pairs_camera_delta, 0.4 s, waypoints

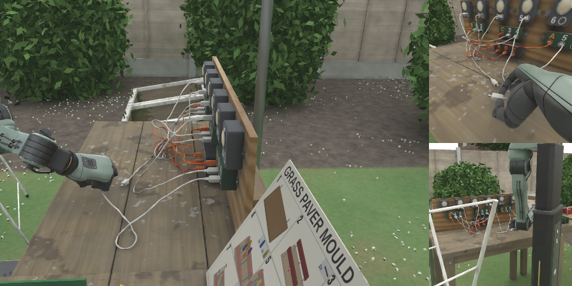R -345 121 1179, -16 59 79, 94 -15 30, 2, tips 24 40 129, 25 69 131, 8 54 74, -14 52 67. Base. Camera 613, 3 -92 -38

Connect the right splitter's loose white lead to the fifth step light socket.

position x=+31 y=-32 z=-24 rotation rx=+1.2 ry=+15.6 rz=+7.0 grip=-2 thumb thumb_x=+2 thumb_y=+19 thumb_z=-10 index index_x=+3 index_y=-18 index_z=-12 middle middle_x=+0 middle_y=+0 middle_z=+0 ring ring_x=+0 ring_y=+0 ring_z=+0 | base forward=+0 left=+0 turn_left=+0.0
